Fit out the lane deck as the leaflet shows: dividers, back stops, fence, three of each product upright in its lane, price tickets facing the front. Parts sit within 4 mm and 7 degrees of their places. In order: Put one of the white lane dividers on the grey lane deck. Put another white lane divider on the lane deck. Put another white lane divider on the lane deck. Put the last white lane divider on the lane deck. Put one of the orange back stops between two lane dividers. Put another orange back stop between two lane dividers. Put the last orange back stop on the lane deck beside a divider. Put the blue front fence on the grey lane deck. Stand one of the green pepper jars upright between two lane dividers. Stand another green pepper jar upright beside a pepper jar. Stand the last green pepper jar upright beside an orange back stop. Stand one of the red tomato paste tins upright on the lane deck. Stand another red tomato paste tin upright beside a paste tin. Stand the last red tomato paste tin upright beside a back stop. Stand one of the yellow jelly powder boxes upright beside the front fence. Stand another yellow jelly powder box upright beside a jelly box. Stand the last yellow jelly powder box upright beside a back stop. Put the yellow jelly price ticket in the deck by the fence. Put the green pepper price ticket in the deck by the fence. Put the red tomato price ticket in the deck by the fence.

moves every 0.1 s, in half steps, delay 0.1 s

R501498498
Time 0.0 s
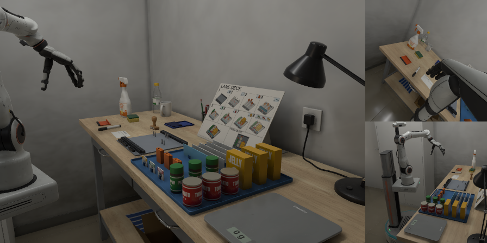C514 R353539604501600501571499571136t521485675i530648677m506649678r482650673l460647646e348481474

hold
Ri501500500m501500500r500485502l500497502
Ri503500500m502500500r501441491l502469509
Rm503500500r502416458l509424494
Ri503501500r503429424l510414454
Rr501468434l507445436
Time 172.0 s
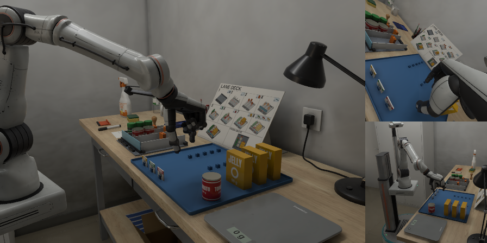C514 R503575478512599505553489584043t521522676i521611678m509562605r486557594l470555585e384483465

R549508410486466493500
R546510415486468495500
R544512418488470495500
R540516425488472495500
R534520436490476494500
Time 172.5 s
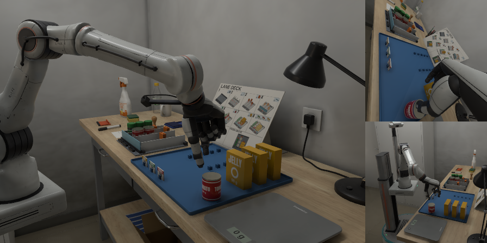C514 R517578453518598499524497597043t521522676i521611678m509562605r486557594l470555585e405493455

R523524458493484496500
R511522477495492497500
R504510491
hold
hold
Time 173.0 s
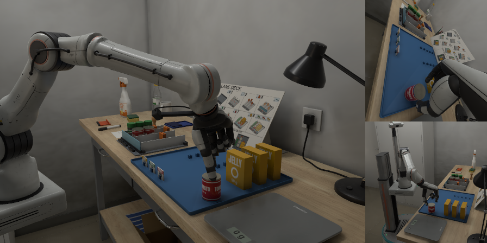C514 R522583445520598497513500599043t521522676i521611678m509562605r486557594l470555585e414501449

hold
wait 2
R497498503
R495498503
hold
hold
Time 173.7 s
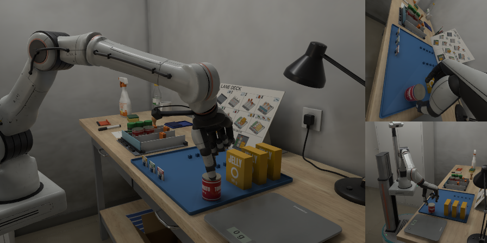C514 R521583445521598497513501599043t521522676i521611678m509562605r486557594l470555585e414500450

R498500500
R496506501
R494512499498498499500
R496514499
R498514500
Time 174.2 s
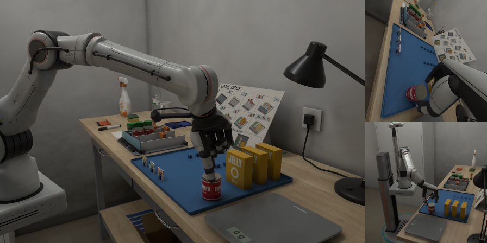C514 R521585445521598496512501599043t521522676i521611678m509562605r486557594l470555585e414500450

R498514500
R496512501
R496510501
R498508500
R498504500
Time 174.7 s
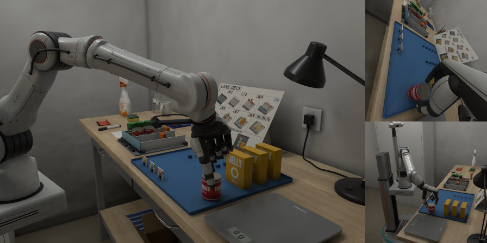C514 R521589445521598496512502599043t521522676i521611678m509562605r486557594l470555585e414501450

R498500500
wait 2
Rt500506500i500495500
hold
Ri500495500
Rt500504500i500495500
Rt500504500i500495500
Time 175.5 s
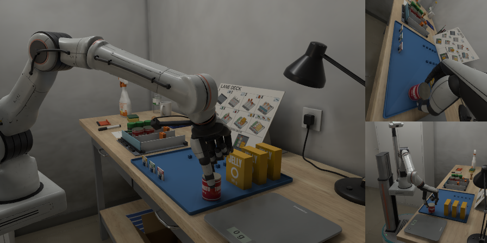C514 R521589445521598496512502599035t521527676i521606678m509562605r486557594l470555585e414501450

Ri500495500
Rt501498500i500495500
Rt501505499i501494499m500500499r500500499l500500499
Rt501512498i501488498m500500496r500500496l500500496
Rt501519496i502484496m500500495l501500496
R498488500t501518497m500500495r500500496l501501496
